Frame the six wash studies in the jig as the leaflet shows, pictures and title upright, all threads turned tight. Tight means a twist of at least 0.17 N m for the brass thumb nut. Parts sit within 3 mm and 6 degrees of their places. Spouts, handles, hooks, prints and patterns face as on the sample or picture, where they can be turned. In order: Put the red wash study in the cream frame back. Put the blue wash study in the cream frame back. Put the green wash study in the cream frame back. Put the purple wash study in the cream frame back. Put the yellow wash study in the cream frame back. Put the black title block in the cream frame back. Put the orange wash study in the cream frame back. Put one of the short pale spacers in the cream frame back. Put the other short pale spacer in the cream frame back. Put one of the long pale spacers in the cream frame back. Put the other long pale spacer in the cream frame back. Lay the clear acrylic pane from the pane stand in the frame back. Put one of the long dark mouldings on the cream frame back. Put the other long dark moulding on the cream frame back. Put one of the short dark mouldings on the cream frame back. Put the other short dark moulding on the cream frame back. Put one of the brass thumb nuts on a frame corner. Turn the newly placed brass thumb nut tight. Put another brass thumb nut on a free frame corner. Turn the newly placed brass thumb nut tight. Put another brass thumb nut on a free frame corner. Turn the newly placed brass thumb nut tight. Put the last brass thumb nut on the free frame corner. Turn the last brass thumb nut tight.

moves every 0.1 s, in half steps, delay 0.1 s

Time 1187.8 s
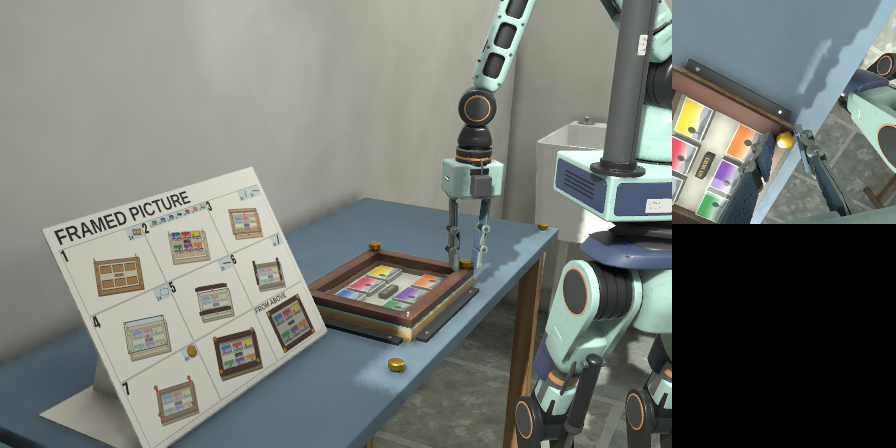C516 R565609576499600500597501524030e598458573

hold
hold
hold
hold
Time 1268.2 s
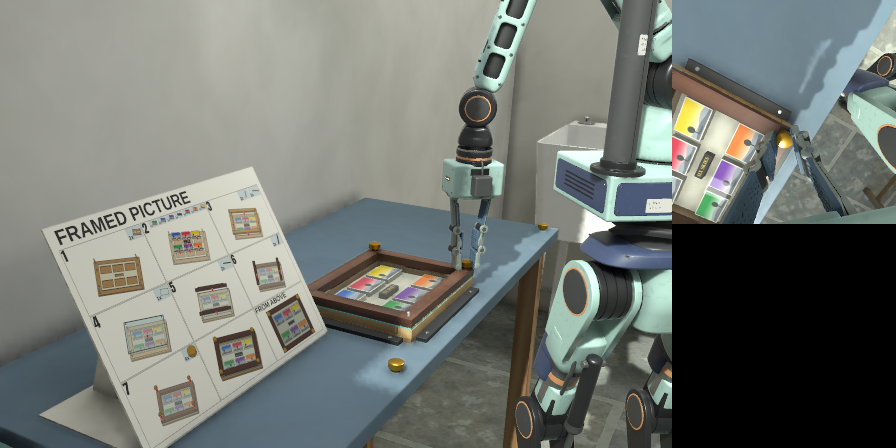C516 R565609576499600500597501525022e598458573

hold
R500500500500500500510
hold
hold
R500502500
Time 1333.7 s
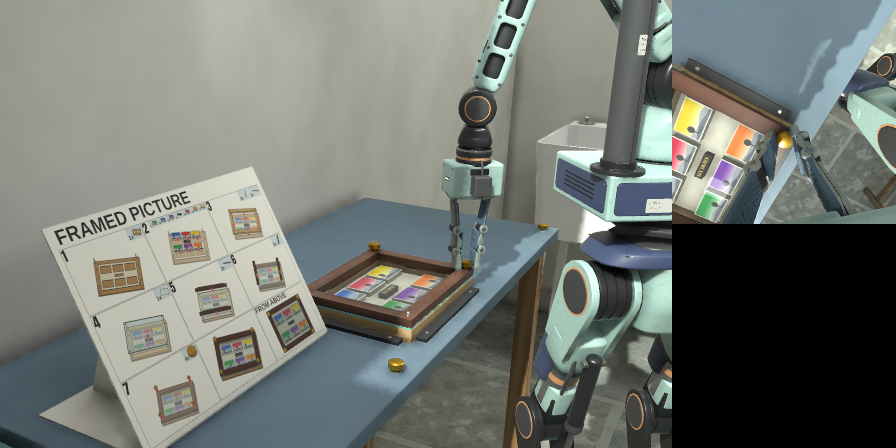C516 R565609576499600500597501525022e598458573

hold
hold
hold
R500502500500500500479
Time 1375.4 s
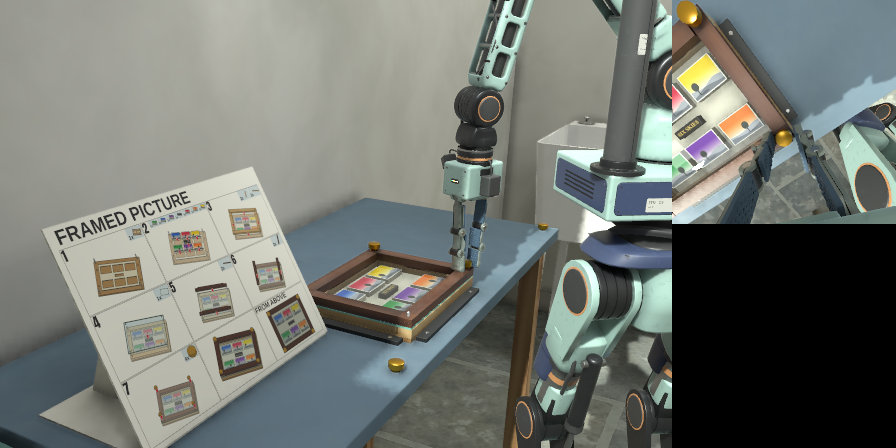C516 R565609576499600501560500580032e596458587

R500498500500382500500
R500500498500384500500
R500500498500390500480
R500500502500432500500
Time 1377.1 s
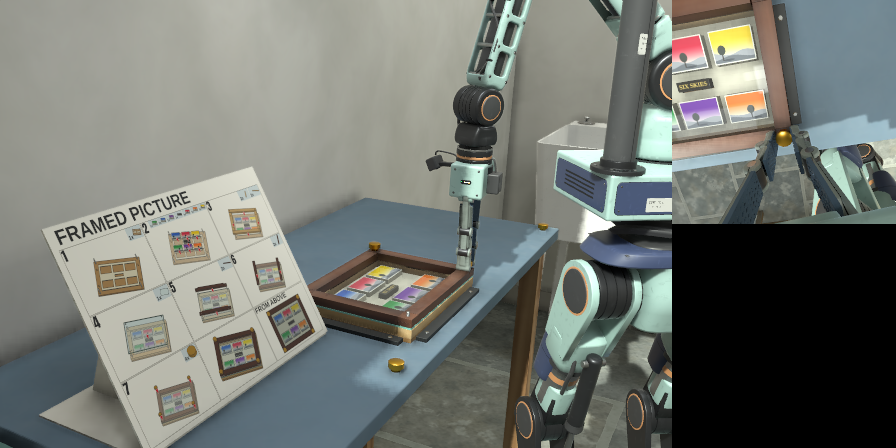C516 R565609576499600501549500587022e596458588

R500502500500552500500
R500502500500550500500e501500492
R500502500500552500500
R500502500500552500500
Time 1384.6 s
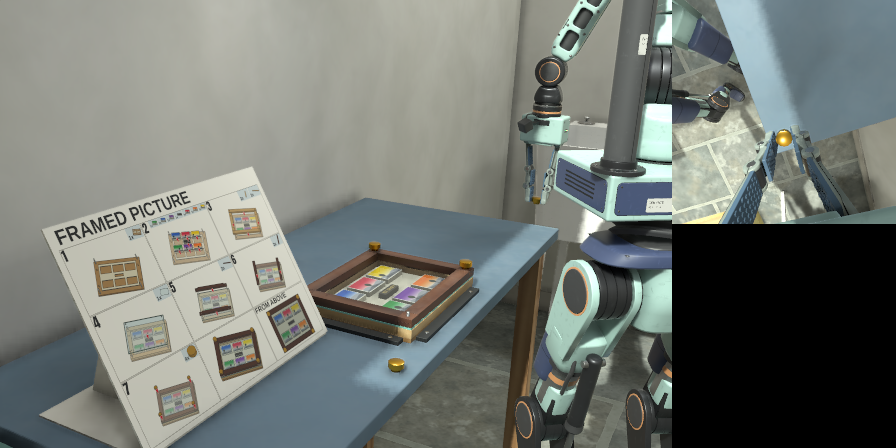C516 R619598665500600501412500548023e659453642

R400476425498460500500
R399494420498460500500
R399498418498460500500
R399500416500458502500
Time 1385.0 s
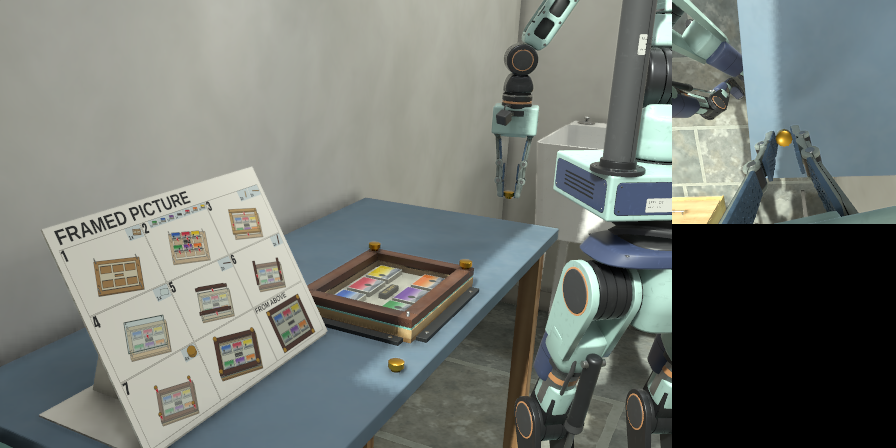C516 R597594648502600500402502519023e646453641

R403500419500460502500
R403500417498460502500
R403500417498460502500
R405500417500460502500
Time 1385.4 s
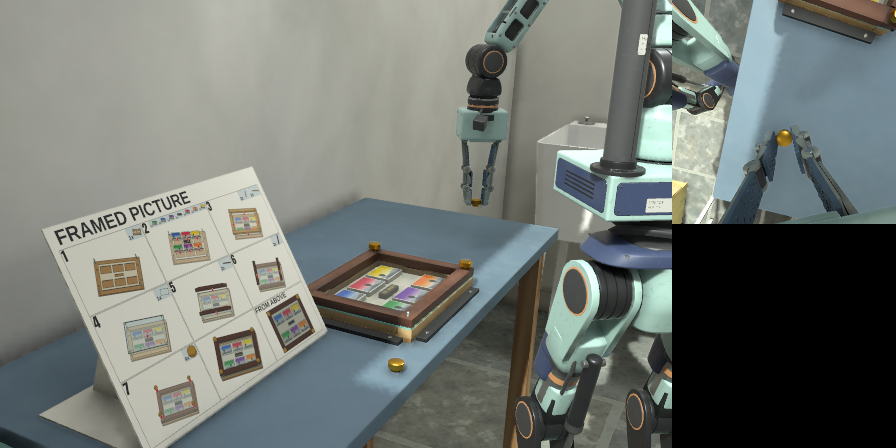C516 R575594631501600500401501488023e629457643

R408500414500460502500
R410500412500460502500e423540499
R410498412500460502500e422544496
R408498412498460502500e419544486
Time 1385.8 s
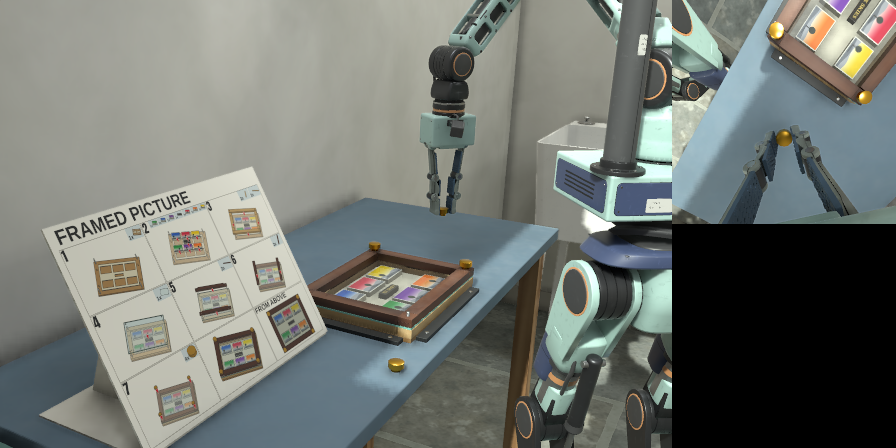C516 R555594612501600501409501459023e612466642

R408500410498460502500e417546476
R410500410500460502500e420548468
R414500410500462502500
R415500408500462502500
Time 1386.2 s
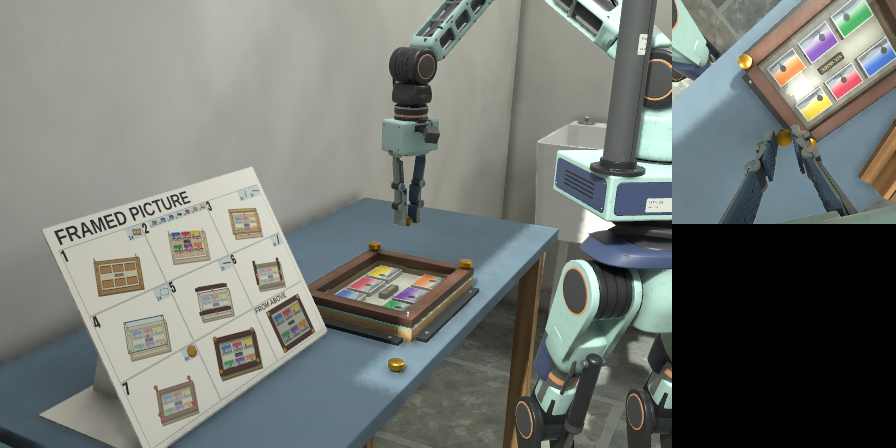C516 R535595592501600501425502433023e593477635

R415500406500460502500
R415500405499460504500
R417500407499460504500
R417498405500460502500
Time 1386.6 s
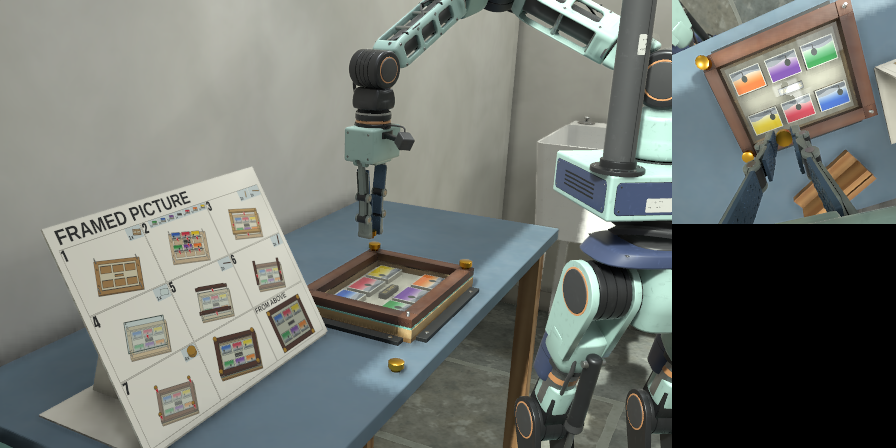C516 R516595571501600501449501414023e578489621

R417500403500460502500
R423506406499462504500
R428512412499464504500
R444528431499470504500
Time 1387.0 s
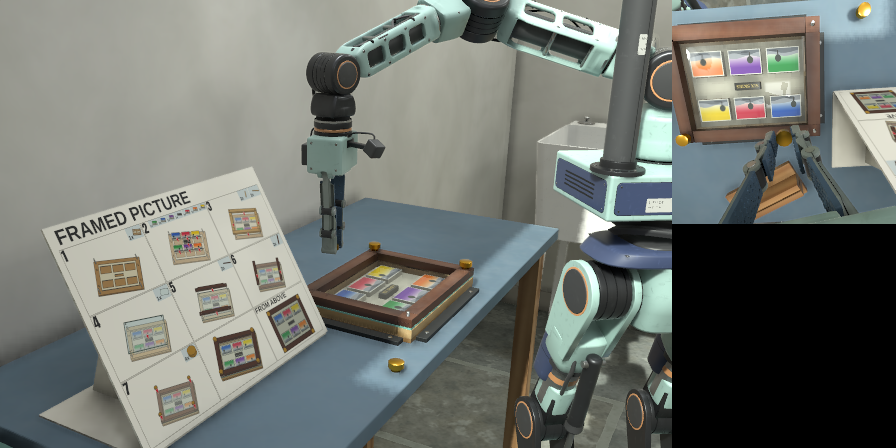C516 R499596551501600501476502403023e567503600

R461540452499478504500
R477536476499488504500
R489524492
R496512499
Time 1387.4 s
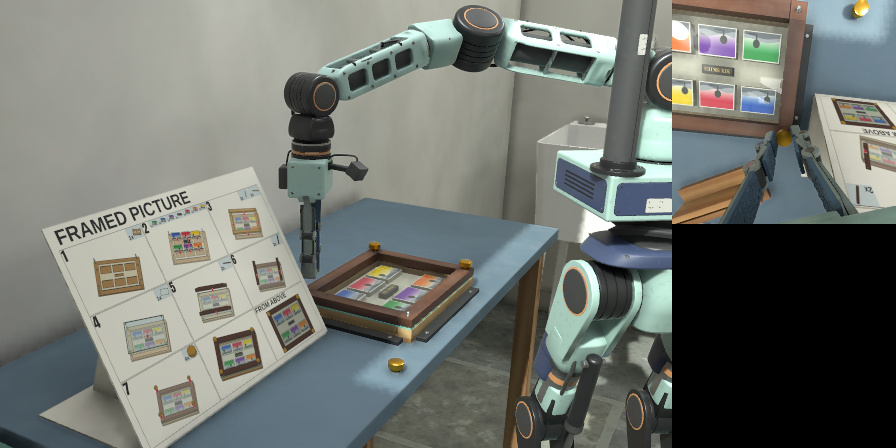C516 R494603544500600501487501401023e565512591

R500504502
hold
hold
hold
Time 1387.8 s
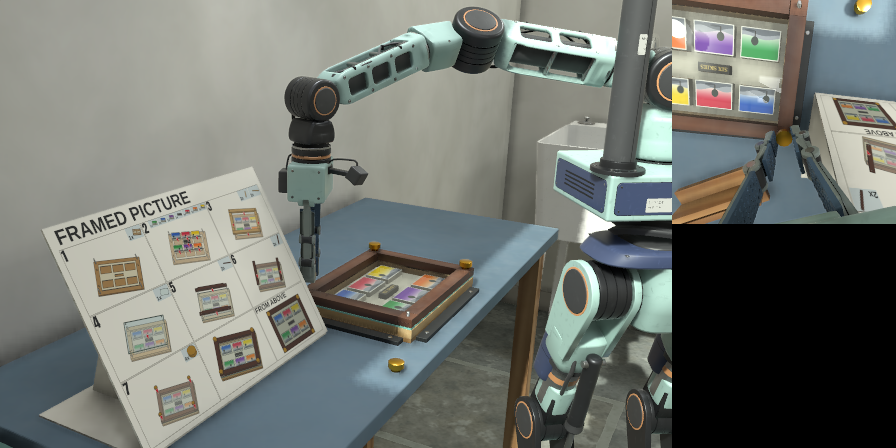C516 R494604544499600501487501401023e565512591

R496500501500498500500
R491504505
R493506505502498498500
R495508503
R498510502
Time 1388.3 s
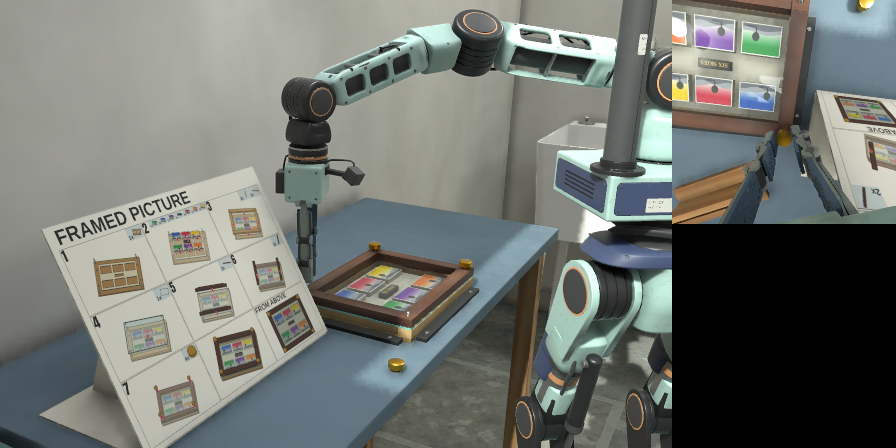C516 R492604545500600502488502401023e564514589

R500512500
R500512500
R500512500
R500510500
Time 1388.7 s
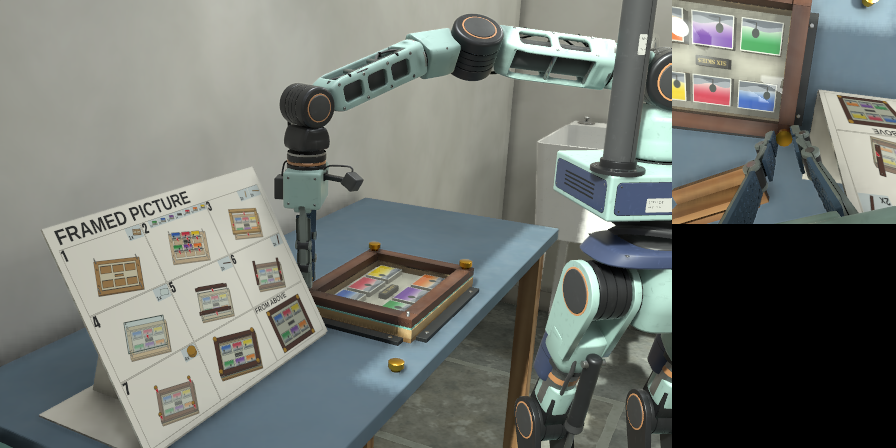C516 R492607545500600502488502401023e564516589

hold
R500500500
hold
hold
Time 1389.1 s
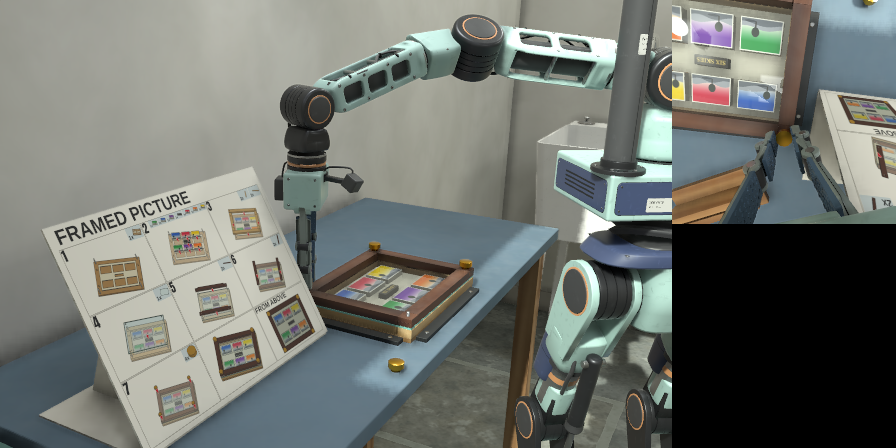C516 R492607545500600502488502401023e564516589

hold
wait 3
R502500498
R503498496
R503500496
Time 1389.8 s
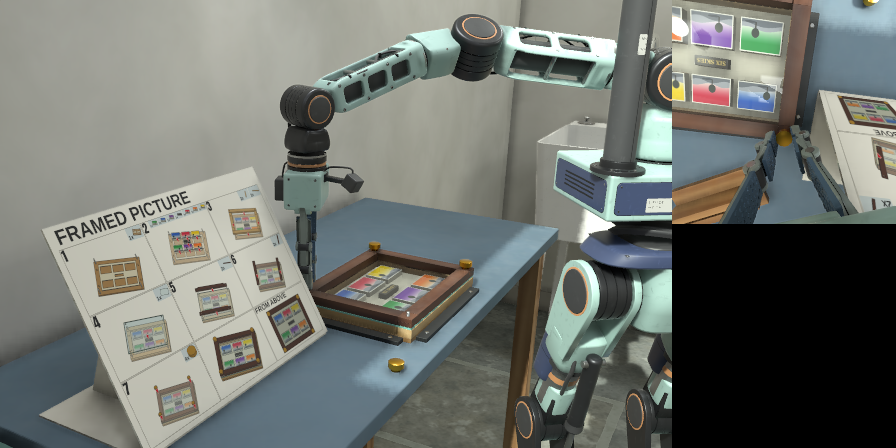C516 R492607544500600502488502401023e564515589

R500504498
R500508500
R500510500
R500500500
hold
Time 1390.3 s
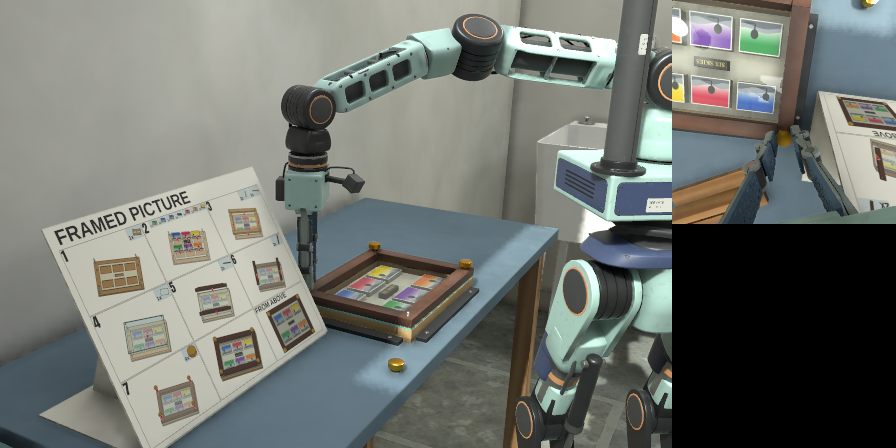C516 R493607544500600502488502401023e564515589

hold
hold
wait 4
R498498502
R496500501
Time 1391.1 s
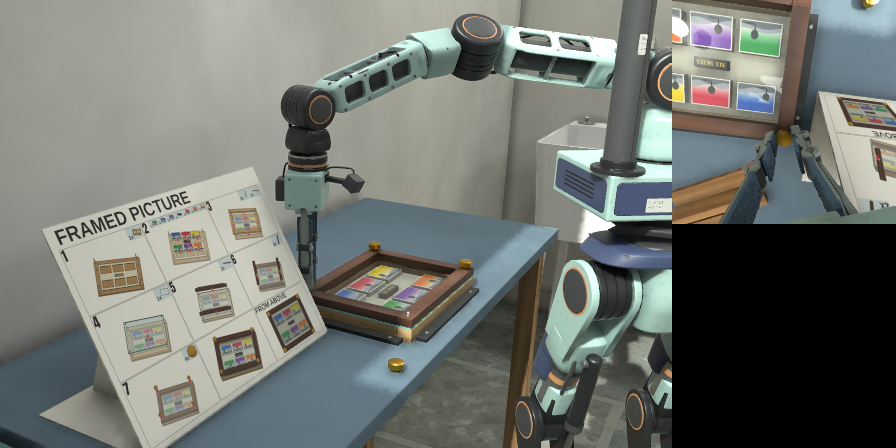C516 R492607544500600502488502401023e564515589

R498504502
R500508500
R500508500
R500506500
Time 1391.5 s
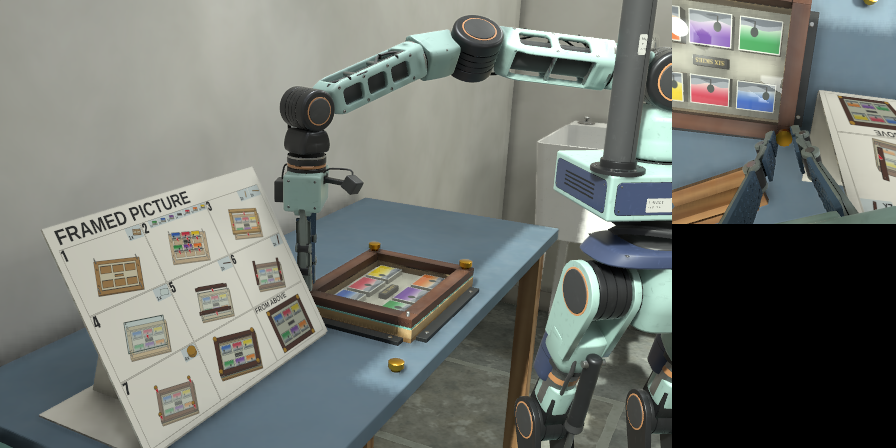C516 R492608544500600502488502401023e564516589

R500500500
hold
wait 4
R500502500500544500500
R500502500500590500500
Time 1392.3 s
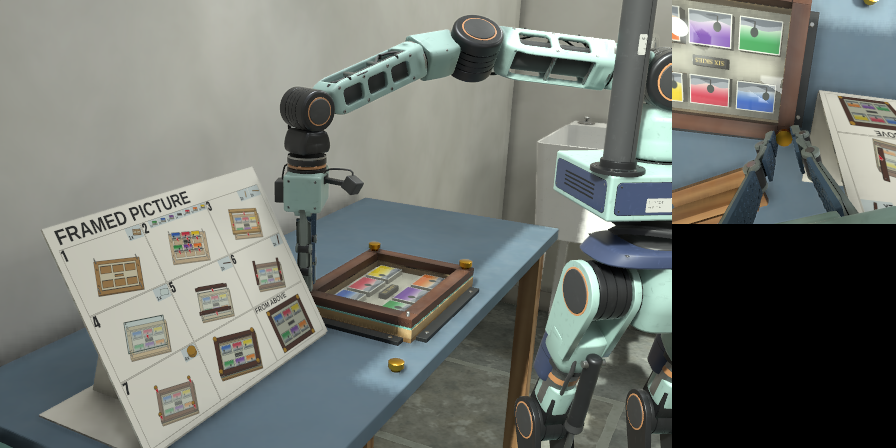C516 R492608544500600502475502403023e564515589

R500502500502606500500
R500502500502606500500
R500502500500608500500
R500502500502608500500e501498494
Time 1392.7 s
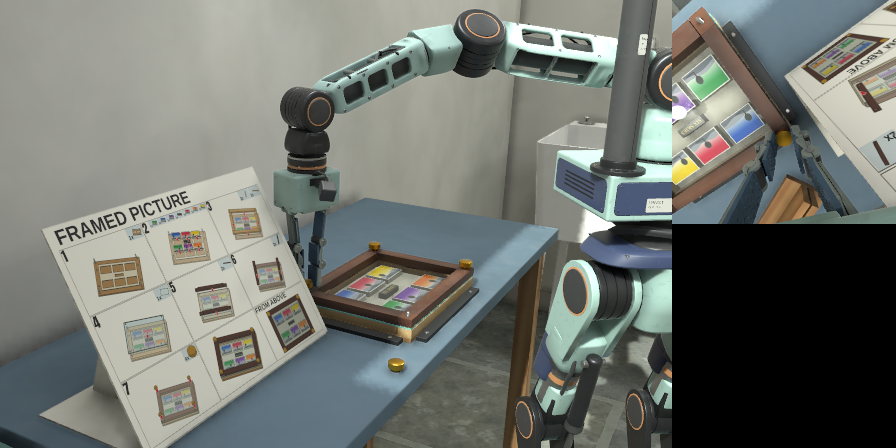C516 R492608544500600502413501451023e565513587

R500504500502608500500
R502504500500606500500
R502504502500608500500
R502504500500608500500
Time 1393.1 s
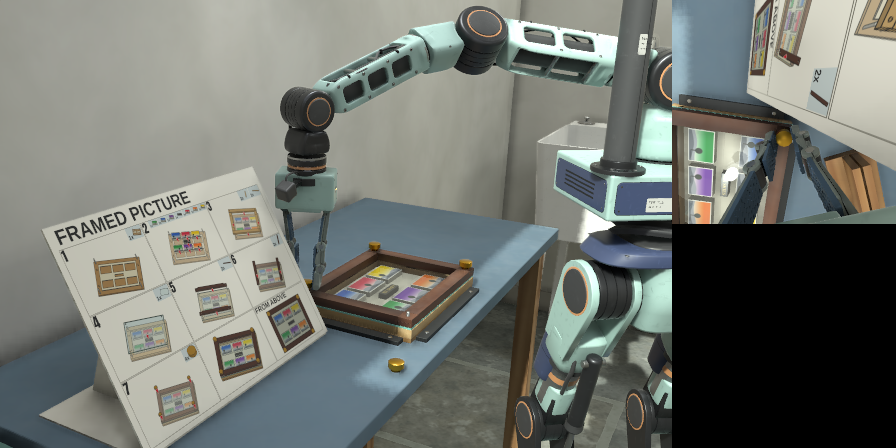C516 R492608544500600502404499529023e565511585

R502504500500608500500
R502504500502608500500
R504504501502608498500
R504504501500608500500
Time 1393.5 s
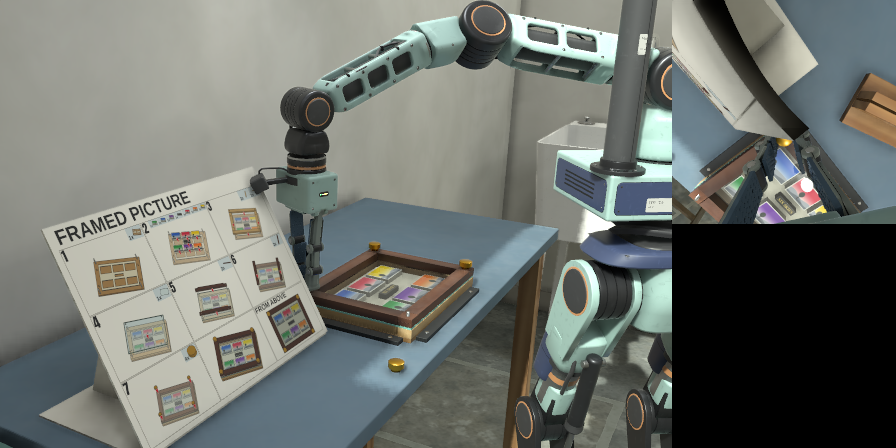C516 R492607544500600502455498589023e565509582

R504506501502608500500e501496492
R504506501502606498500
R504506501500608498500
R504506501500608498500
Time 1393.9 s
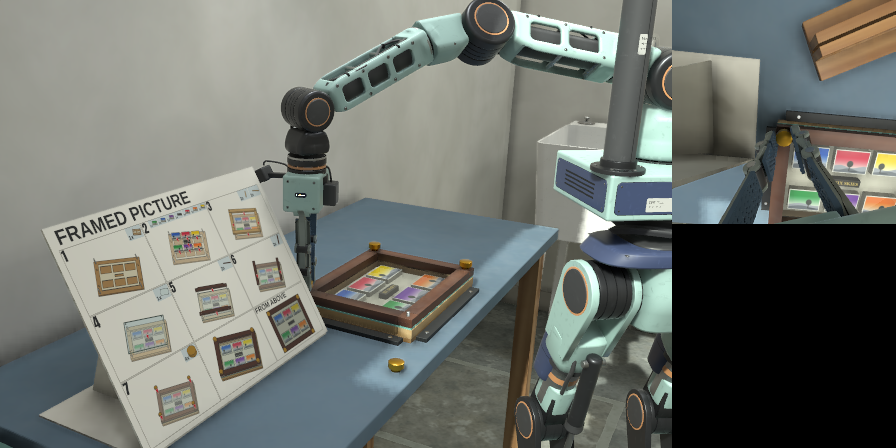C516 R492607545499600502534498594023e566508581

R504506499502608498500
R504506499502606498500
R504506499500608500500
R504508499500600500500
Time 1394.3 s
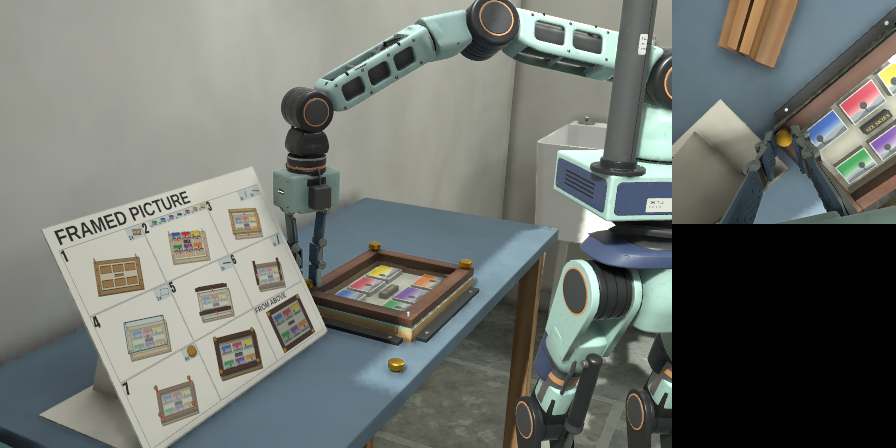C516 R492607545499600502592500540023e567506577

R502508498500564498500
hold
hold
hold
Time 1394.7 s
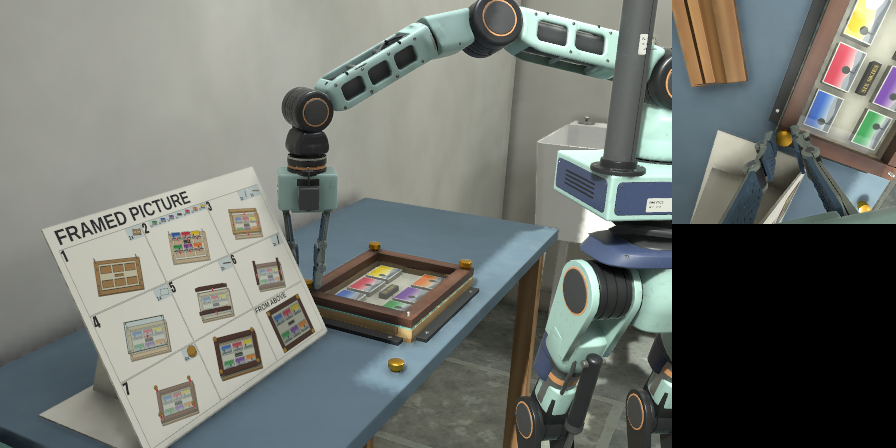C516 R492607545500600502599500513023e567506576

R500500500500500500500
hold
hold
hold
R500502500500500500510
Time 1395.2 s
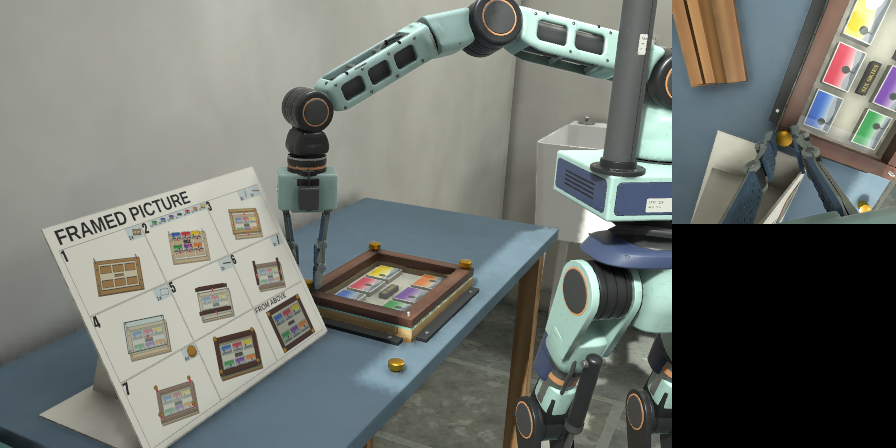C516 R492607545500600502599500512023e567505576

R500502500500500500508
R500500500
hold
R500500500500480500500
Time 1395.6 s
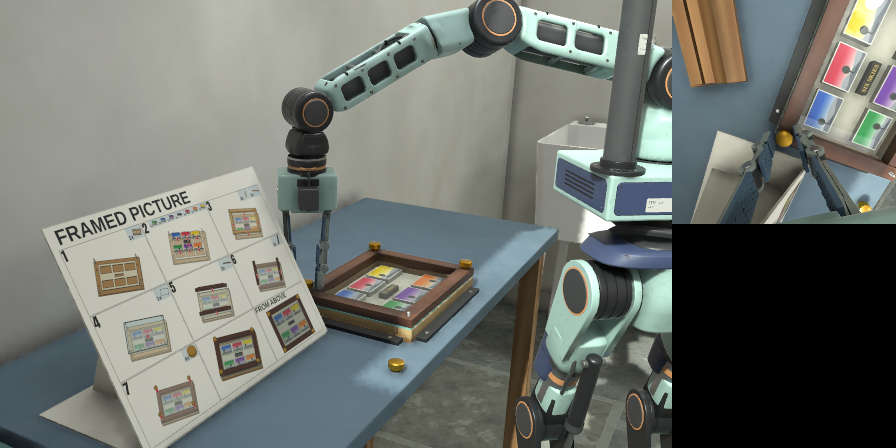C516 R492607545500600502599500512031e567505576

R504504501500434498500
R506506501500398498500
R502502498500384500500
R500500500498382500500
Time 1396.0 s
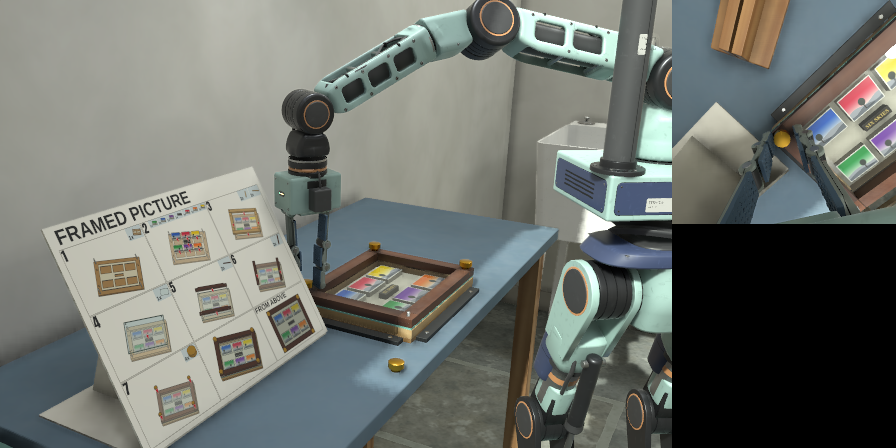C516 R493608545500600503571498571031e567506578

R500500500498382500500
R498500500500382500500
R500498500500382500500
R500500500500382500500
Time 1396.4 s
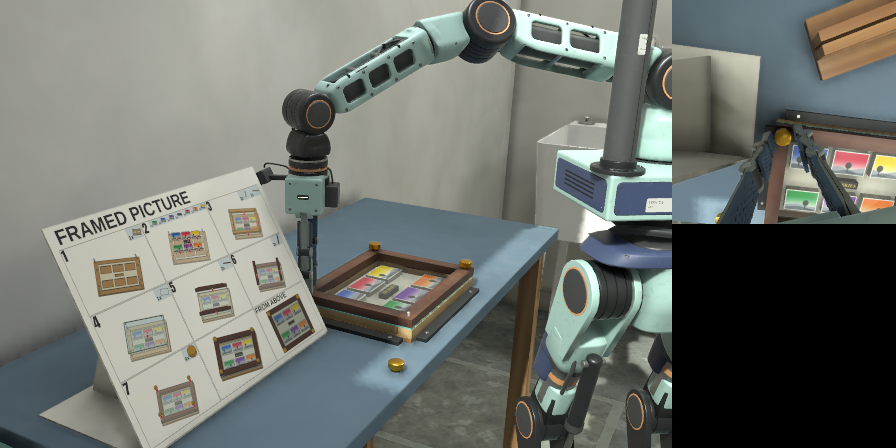C516 R492608545500600502490498599032e566508581

R500500500498382500500e495512519
R500500500500382498500
R498498500500382500500
R500500500500382500500
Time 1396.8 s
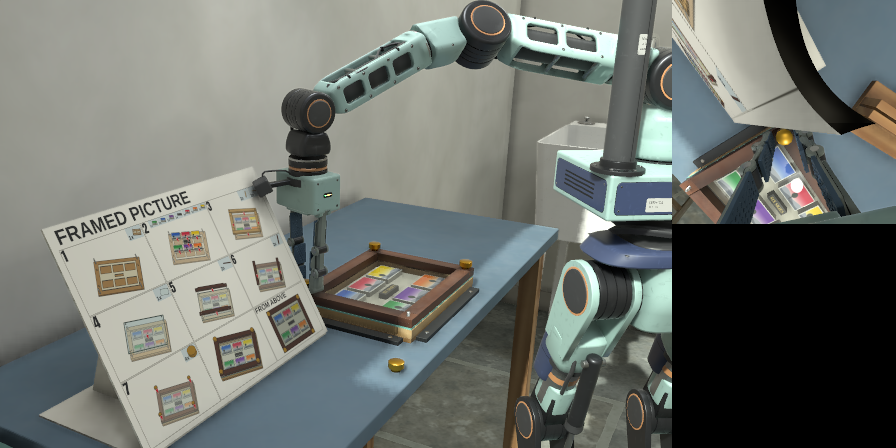C516 R492608545500600502416499555031e565510584

R500500500500380500500
R500500498498380500500
R500500500498382500500e494516515
R500500502500382500500
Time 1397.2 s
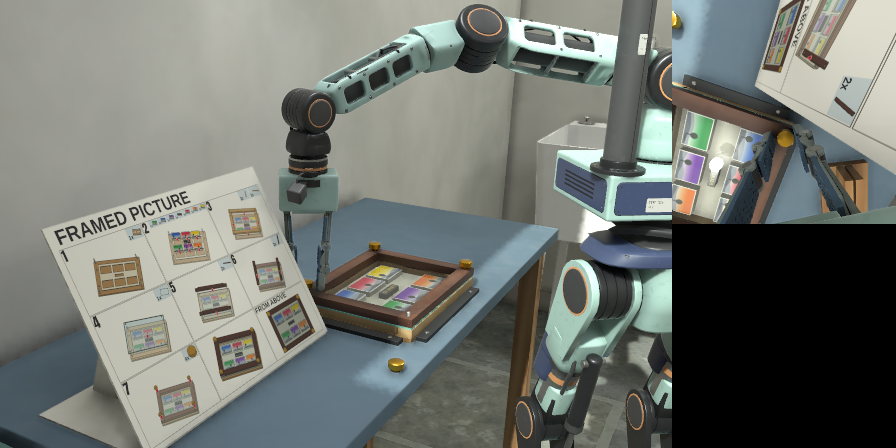C516 R493608545500600502405501468031e565512587

R500500500500382500500
R500498500500382500500
R496500499500382500500
R496500499500398500480
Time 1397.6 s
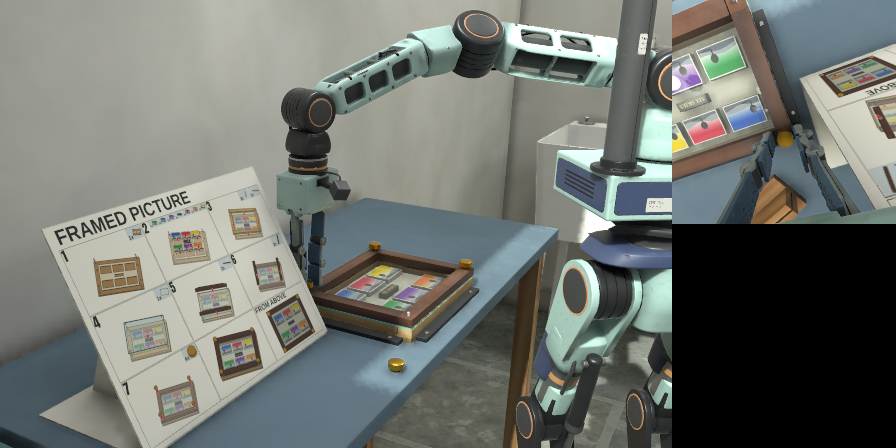C516 R492608545500600502464502407031e564515588

R498500498500444500500
R500500500500484500500
hold
R500500500
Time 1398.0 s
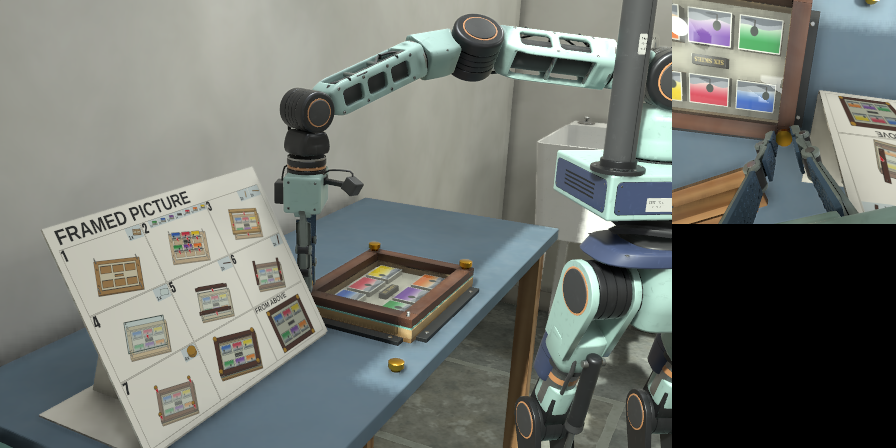C516 R492608544500600502489502401023e564515588

hold
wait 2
R500500500500544500500
R500500500500590500500e500500500
R500502500500608500500
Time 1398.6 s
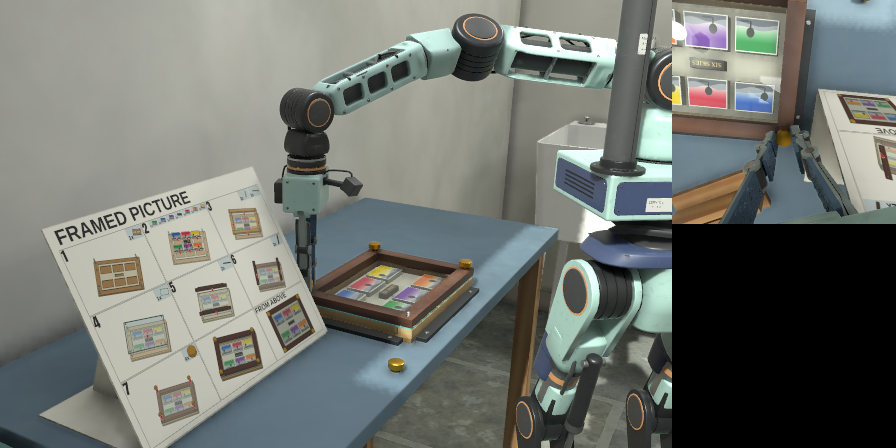C516 R492608544500600502466502406023e564515588

R500502500500608500500
R500502500502608500500
R500502500502606500500
R500502500502608500500
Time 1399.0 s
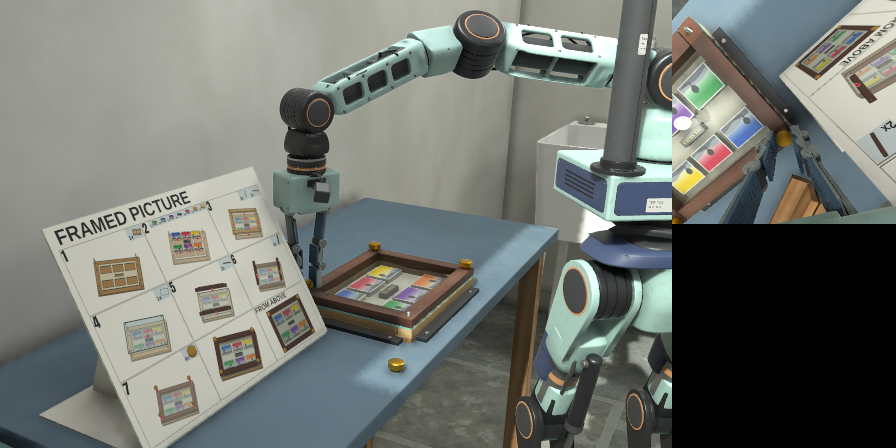C516 R492608544500600502408501460023e565513586

R502502500502608500500
R502502500500608500500
R502502500500608500500e499496494
R502502500502608500500
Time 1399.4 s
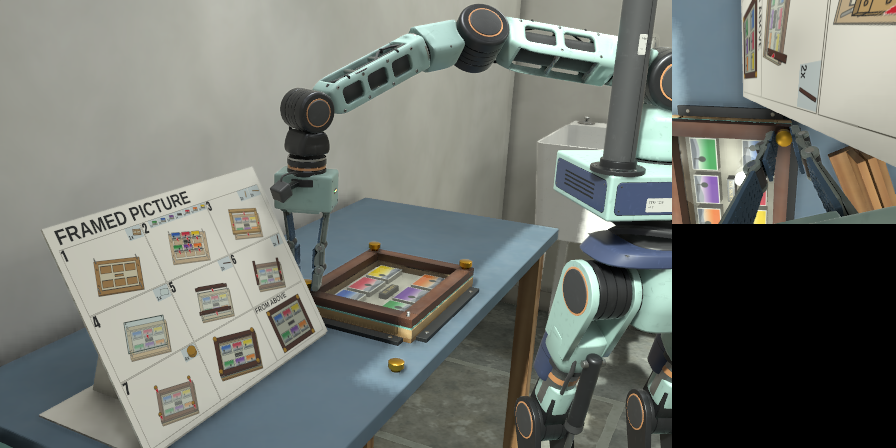C516 R492608544500600502408499538023e565511584

R502504500502608500500
R502504500502606500500
R502504500502608500500
R502504500502606500500
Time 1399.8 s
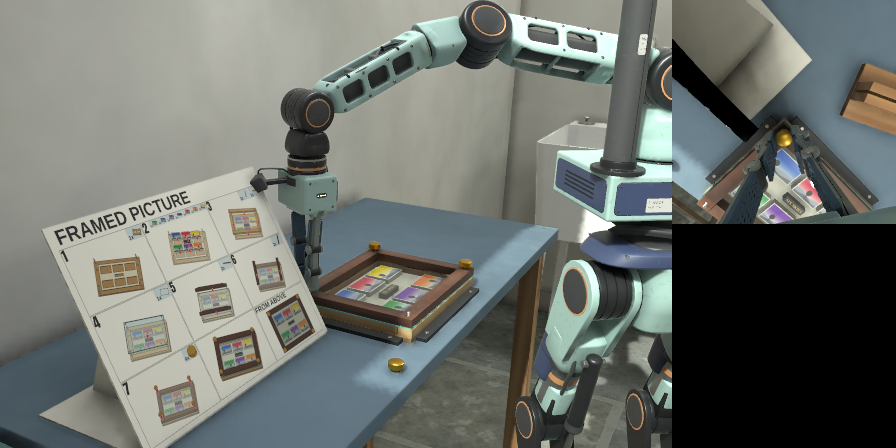C516 R492608544500600502465498594023e566509582

R502504500502608500500
R502504500502608498500
R502504500502606498500e503500490
R502506500502608500500
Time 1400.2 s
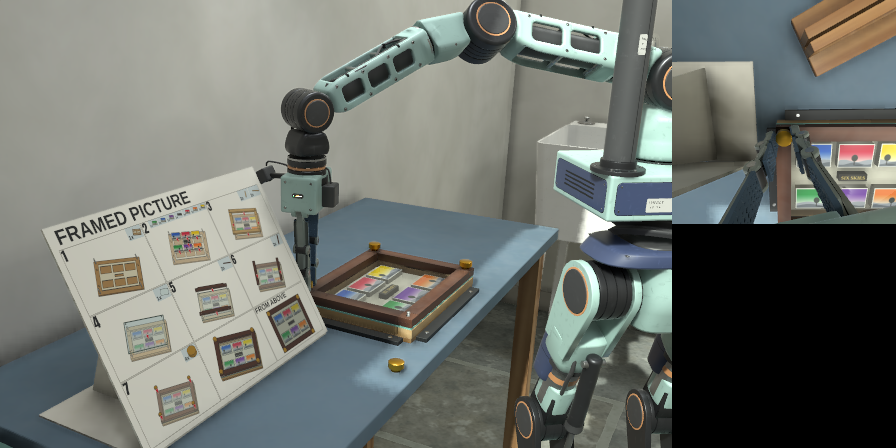C516 R492608544500600502543498590023e566508579

R502506500502608500500
R502506500502606500500
R502506500502600500500
R502506500500564500500
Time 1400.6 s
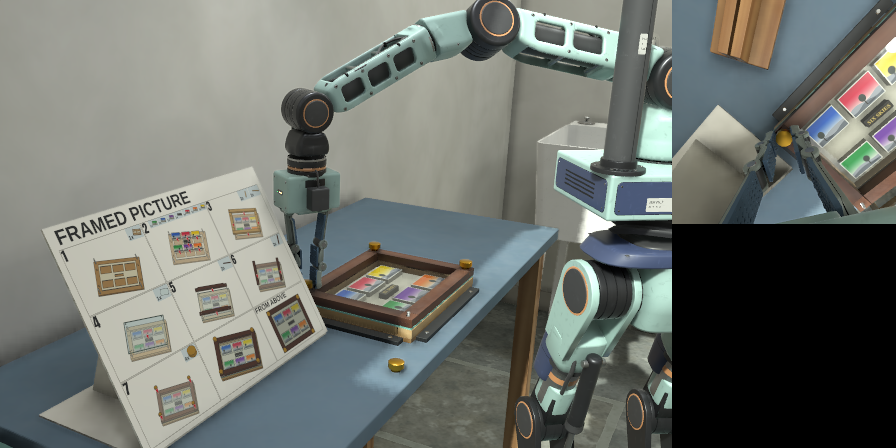C516 R492608544500600502595500531023e567506576

hold
hold
R502506500500500498500
hold
